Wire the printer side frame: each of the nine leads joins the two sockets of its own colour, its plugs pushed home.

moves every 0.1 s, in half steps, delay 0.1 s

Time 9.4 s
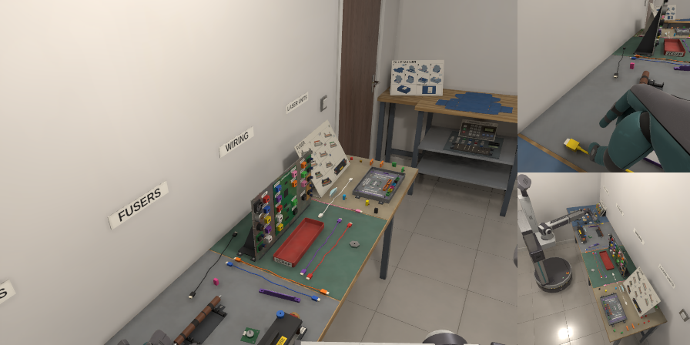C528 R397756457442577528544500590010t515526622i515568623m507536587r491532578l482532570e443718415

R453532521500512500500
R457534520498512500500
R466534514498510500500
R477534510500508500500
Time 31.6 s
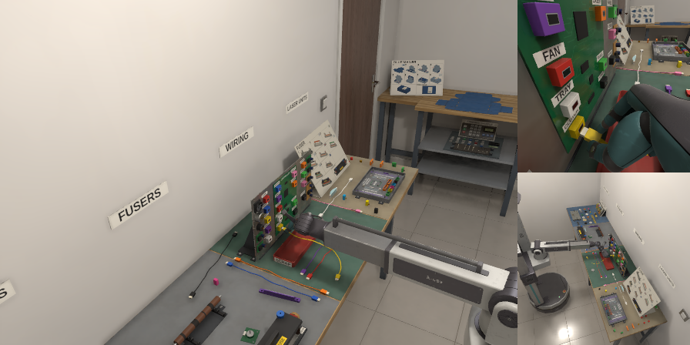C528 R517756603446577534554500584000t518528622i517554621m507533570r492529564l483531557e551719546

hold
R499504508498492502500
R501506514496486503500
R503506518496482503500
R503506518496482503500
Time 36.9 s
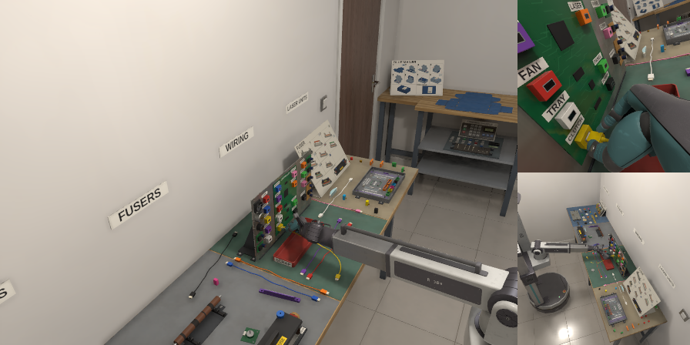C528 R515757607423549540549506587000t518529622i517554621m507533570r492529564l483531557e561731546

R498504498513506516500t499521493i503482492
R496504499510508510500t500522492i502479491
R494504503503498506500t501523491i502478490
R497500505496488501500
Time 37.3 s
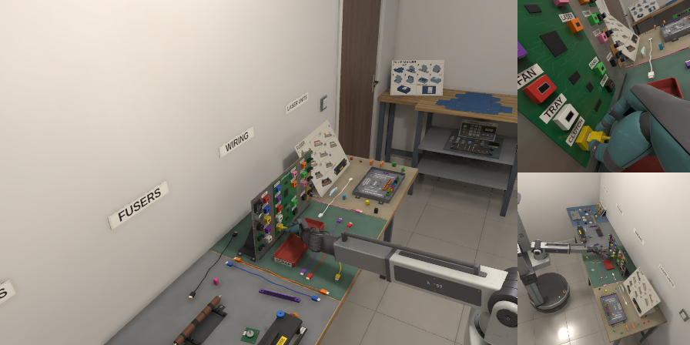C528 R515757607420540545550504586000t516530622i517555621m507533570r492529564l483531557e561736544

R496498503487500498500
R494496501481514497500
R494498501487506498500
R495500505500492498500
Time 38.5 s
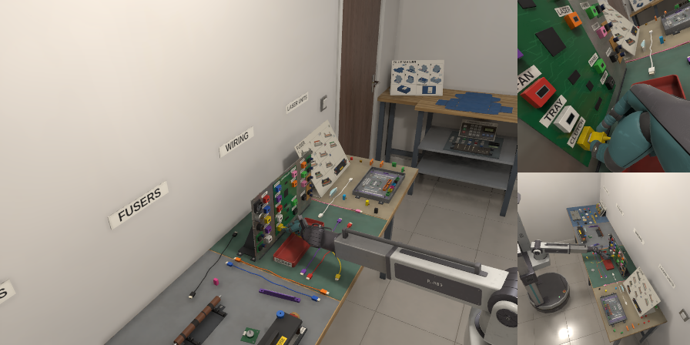C528 R515757608419542541549510587000t514530622i517555621m507533570r492529564l483531557e562733546

hold
hold
R492504499501506506500
R492504499502512512500
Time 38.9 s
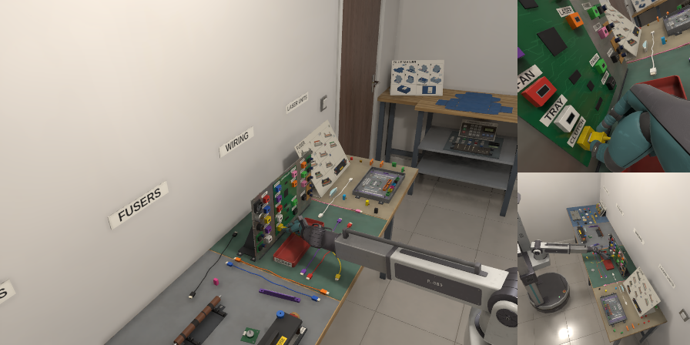C528 R515757608419541541549510587000t514530622i517555621m507533570r492529564l483531557e562733546

R492504501497502509500
R491502506492490503500
R491498506487498498500
R490498502483512495500
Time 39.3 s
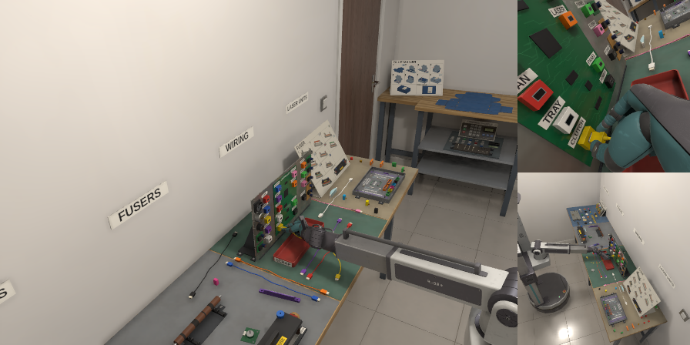C528 R515757608417539541550516585000t514530622i517555621m507533570r492529564l483531557e562733546

R490500502489506496500
R491502506498492500500
R493504507509486504500
R493506505513488506500
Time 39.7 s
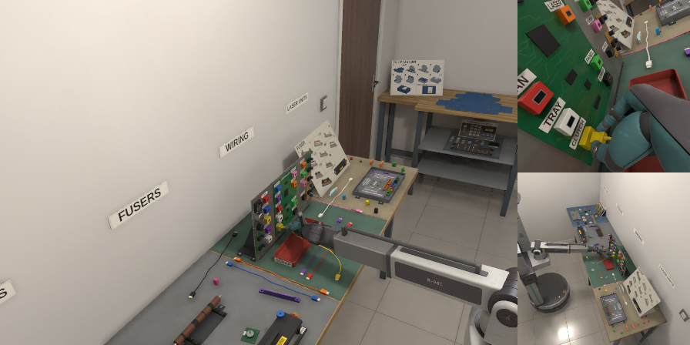C528 R514757608418541539550519585000t513530622i517555621m507533570r492529564l483531557e561731547

R492504499503504506500
R489502498492516501500
R490502500493508497500
R492500503499496496500
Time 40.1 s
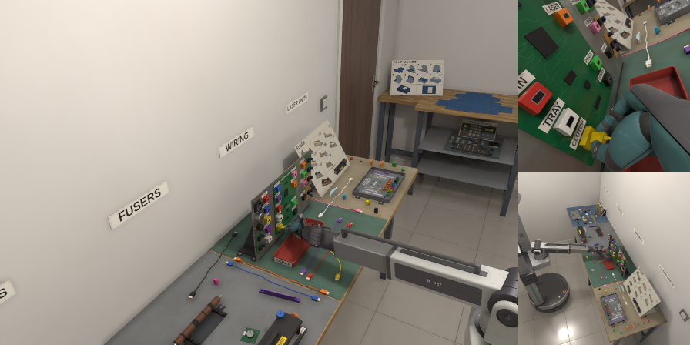C528 R514757608418539542552519583000t514530622i517555621m507533570r492529564l483531557e560732546

R492500503502494498500
hold
hold
R490500502501504494500
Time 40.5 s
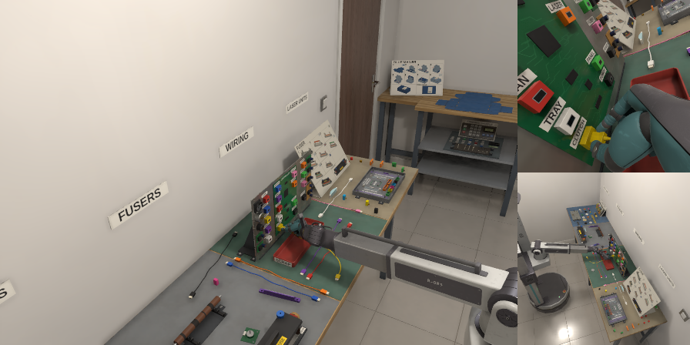C528 R514757608417539540550518585000t514530622i517555621m507533570r492529564l483531557e561732547

R488500500502506489500
R489500504503498493500
R489502506504490501500
R491504506503494504500
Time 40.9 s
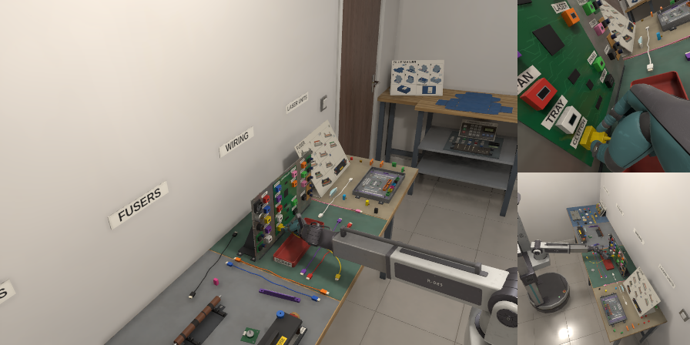C528 R514757608418541540550514586000t514531622i517555621m507533570r492529564l483531557e560732547

R489504504503502504500
hold
hold
hold
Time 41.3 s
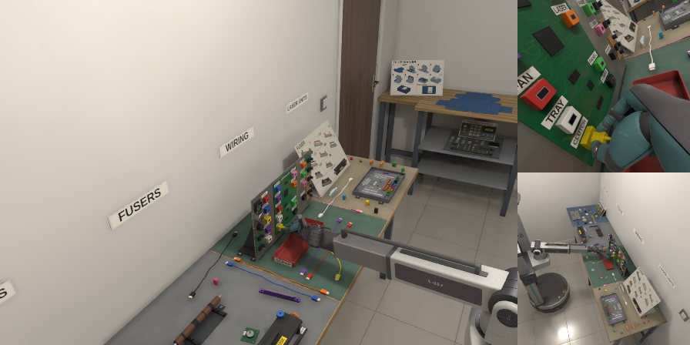C528 R514757608418539542550514585000t513531622i517555621m507533570r492529564l483531557e560733547

R488502502497502496500
R486502502497502494500
R487502506499494496500
R489502508500488500500
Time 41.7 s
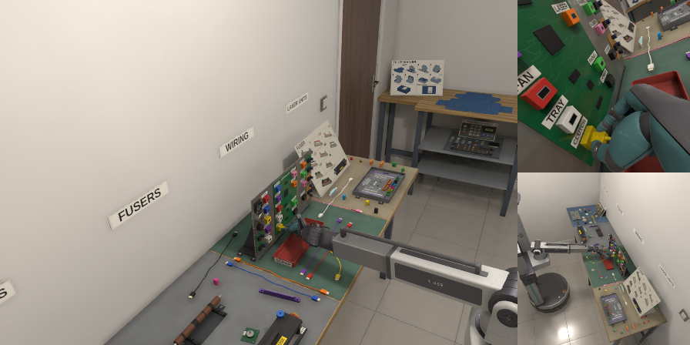C528 R513757608419542540550514586000t513531621i517555621m507533570r492529564l483531557e560732547

R489504506503494504500
R489504504503502504500
R486504502500504502500
hold
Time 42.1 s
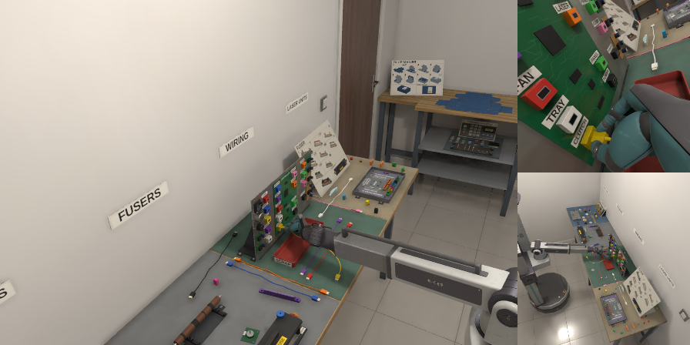C528 R513757608417540540549514586000t513531621i517555621m507533570r492529564l483531557e561733547

hold
R494502501t504520493i504480491
R498502500t503517495i503483493
R498502500t503514496i503485495
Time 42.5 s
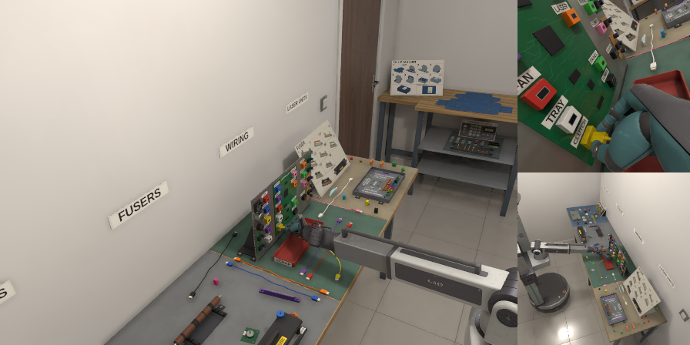C528 R514757608417539540549515586000t513531621i517556621m507533570r492529564l483531557e561733547

R500500500t503513497i502487496
R500500500t502511497i500488496
R500500498t502511497i500489496
Rt502511497m500500501l501500501
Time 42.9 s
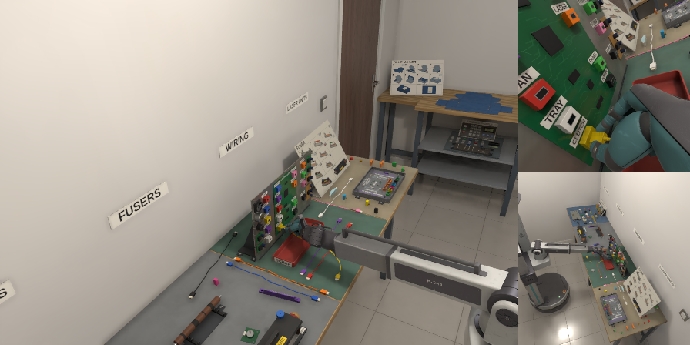C528 R514757608417540540549515586000t514530622i517555621m507533570r492529564l483531557e562733547

Rt502510497i502490497l501500502
Rm500500502r499500500
Ri501491497m500500502r499500501l501500502
Rt502509498m500500502l500500502
R500500500t501506498i500496499m500501505r500500503l500500505
R502500500t501501499i499506501m500502509r500500503
R502500500t501498500i498512502m499503509r500502510l500501509
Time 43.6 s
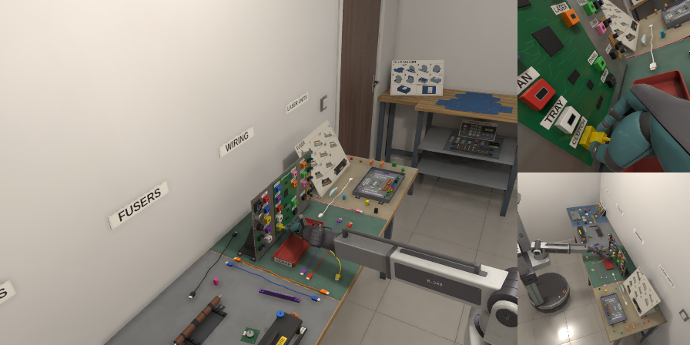C528 R514757608417540540549514586001t514529622i517557621m507533577r492529568l482530561e562733547

R504500499t501497500i498513502m499503509l500501506
R507496493i499508501m500502507
R513490481m500501504r499501504l500502505
R525486471502496498500l500501504
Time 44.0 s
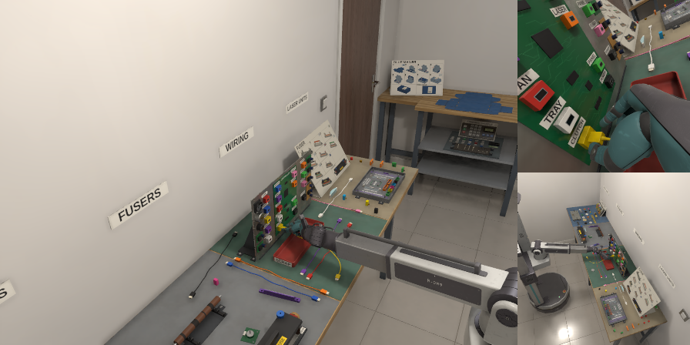C528 R515756607417540540549514586011t515527622i515569623m506536586r492531576l482531567e563733546

R535484467501488496500
R532490466503478493500
R524496465504470491500
R518500466506468489500
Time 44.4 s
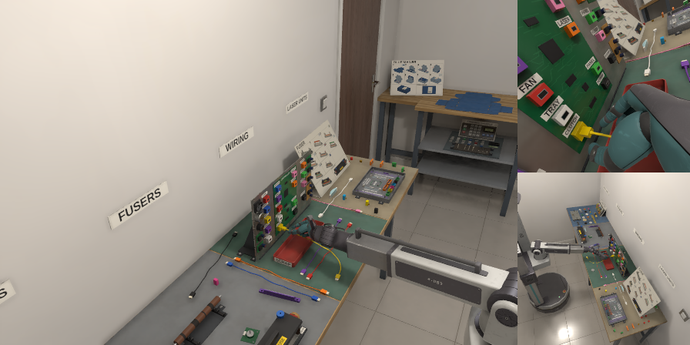C528 R522754599415542531539511591011t515526622i515569623m506536587r491531579l482532570e572730541

R517498469506466489500
R517500469506466487500
R517498469506466487500
R515500469506464489500
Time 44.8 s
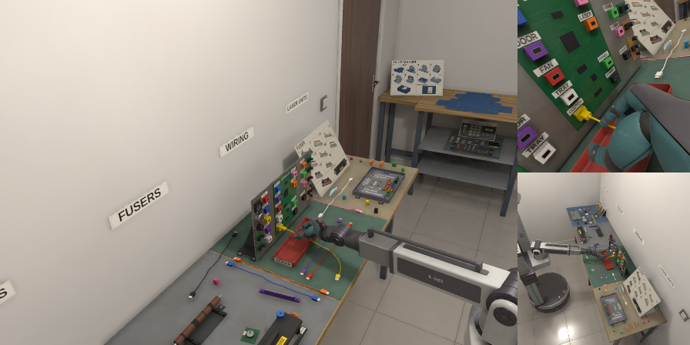C528 R526754591414549512516505599011t515526622i515569623m506536587r491531579l482532570e583728540

R515500469506464489500
R515500469506464489500
R515498469506466489500
R512500467506466489500
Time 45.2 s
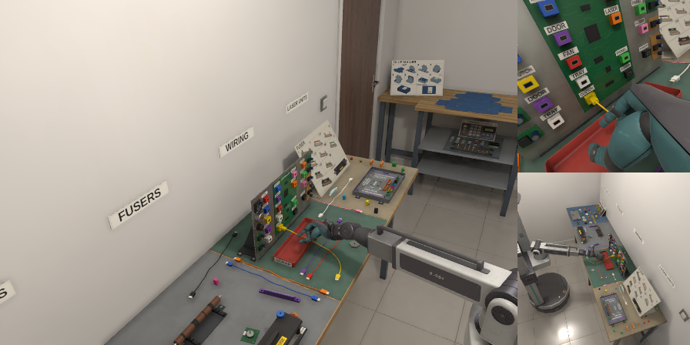C528 R529754584417556492490500600011t515526622i515569623m506536587r491531579l482532570e591726541

R512500467506464487500
R513500469506464487500
R513498469506464489500
R514498467504466489500
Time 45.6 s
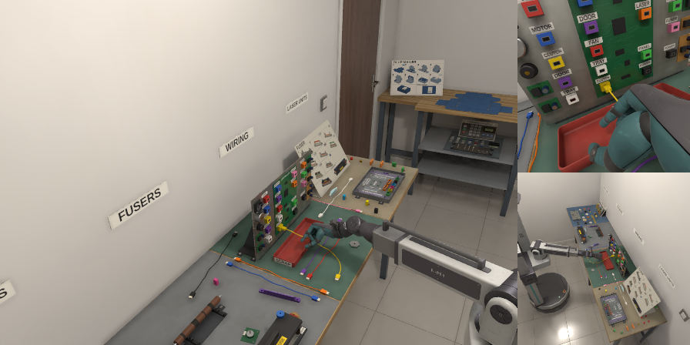C528 R533754576427564475465497594011t515526622i515569623m506536587r491531579l482532570e596724543

R514500467504466489500
R512500467506466489500
R512500467506466487500
R514500467504466487500
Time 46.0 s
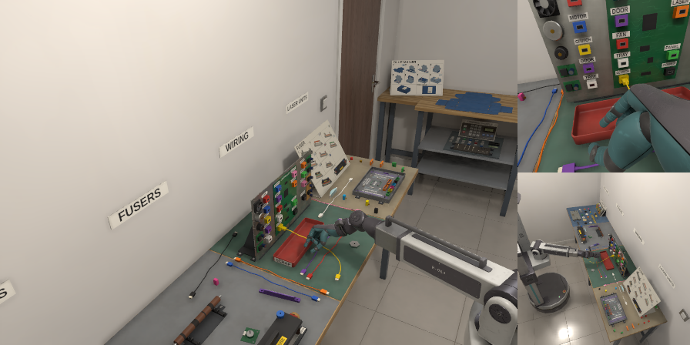C528 R537754567443572460440497580011t515526622i515569623m506536587r491531579l482532570e599720546

R512500467504466489500
R509500472504472491500
R507500481503480493500
R504500489501490496500
